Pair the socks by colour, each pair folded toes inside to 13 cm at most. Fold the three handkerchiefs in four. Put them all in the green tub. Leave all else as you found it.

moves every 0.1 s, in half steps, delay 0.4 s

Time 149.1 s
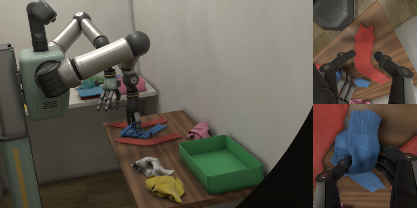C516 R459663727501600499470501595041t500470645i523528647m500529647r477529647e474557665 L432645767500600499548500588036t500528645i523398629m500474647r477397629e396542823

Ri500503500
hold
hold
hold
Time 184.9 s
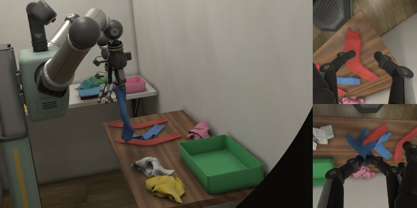C516 R453599670501599515469486594000t500490644i523578645m500507645r477578645e438533585 L432639779500600500548500588036t500528645i523398629m500474647r477397629e384543829

R491502494499524504500
R491502494499520504500
R491500494501518502500
R493500496501518502500
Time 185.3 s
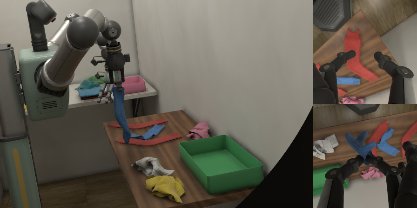C516 R451600669501599515489486598000t500490644i523578645m500507645r477578645e438534584 L432639779500600499548500588036t500528645i523398629m500474647r477397629e384543829

R493500496499516502500
R495500497499512502500
R496500499499506502500
hold
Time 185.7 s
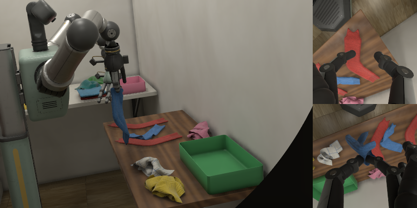C516 R450600668501599515504485599000t500490644i523578645m500507645r477578645e437535583 L432639779500600500548500588036t500528645i523398629m500474647r477397629e384543829

hold
hold
hold
hold
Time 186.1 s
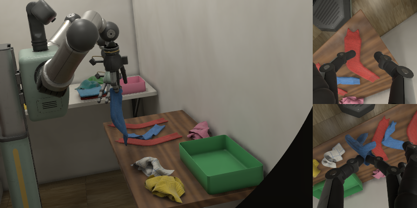C516 R449600668500599514509486599000t500490644i523578645m500507645r477578645e437535583 L432639779500600500548500588036t500528645i523398629m500474647r477397629e384543829

hold
hold
hold
hold
hold
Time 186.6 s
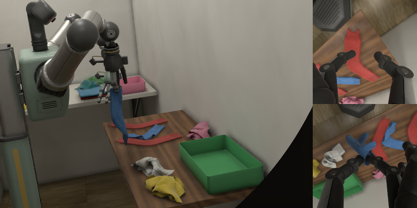C516 R449600668500599514509486599000t500490644i523578645m500507645r477578645e437535583 L432639779500600500548500588036t500528645i523398629m500474647r477397629e384543829

hold
hold
R501504498
R504510499
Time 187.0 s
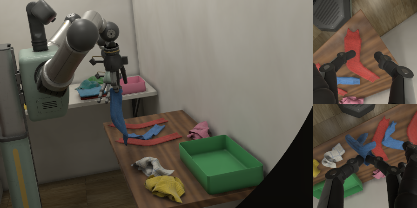C516 R449600668500599514509486599000t500490644i523578645m500507645r477578645e437535583 L432639779500600500548500588036t500528645i523398629m500474647r477397629e384543829

R506514500498500499500
R508514502
R510514503498500499500e506496510
R510516501e504496509
R510518501498500499500e510498509
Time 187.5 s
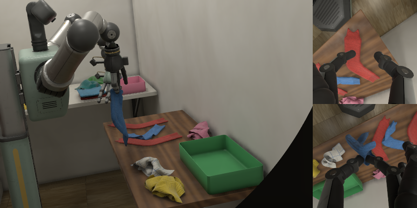C516 R450602668500599514509486599000t500490644i523578645m500507645r477578645e438535583 L432639779500600500548500588036t500528645i523398629m500474647r477397629e384543829

R512520501
R516522502498502499500
R516522502
R516522502498500499500
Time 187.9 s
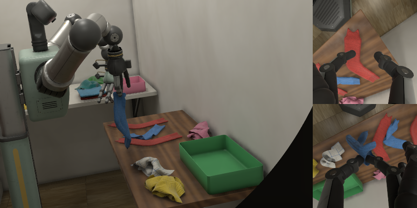C516 R453605668500599513509487599000t500490644i523578645m500507645r477578645e440535585 L432639779500600500548500588036t500528645i523398629m500474647r477397629e384543829

R518522503496498499500
R520522501
R520524501498498499500
R522526502499498498500
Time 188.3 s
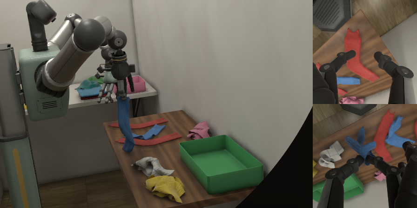C516 R456610669500599512510489599000t500490644i523578645m500507645r477578645e443536587 L432639779500600500548500588036t500528645i523398629m500474647r477397629e384543829

R524526502496498499500
R526526503
R528526503498498499500
R529528501499496498500
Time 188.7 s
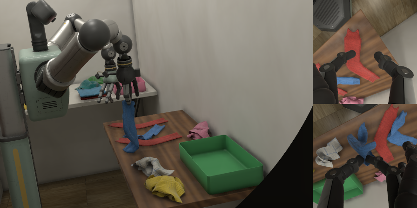C516 R461616669500600509508491599000t500490644i523578645m500507645r477578645e447537590 L432639779500600500548500588036t500528645i523398629m500474647r477397629e384543829

R529528501497496497500e515500521
R529528501496498499500
R530526504
R532528504498498499500
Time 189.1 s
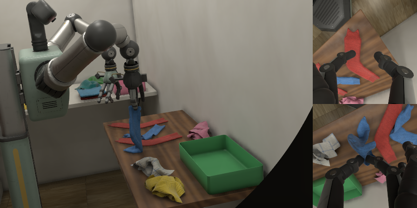C516 R467622670500600507507493600000t500490644i523578645m500507645r477578645e452538593 L432639779500600500548500588036t500528645i523398629m500474647r477397629e384543829

R532528502496498499500
R531528502496498499500
R530528504498496499500
R530528504498496499500
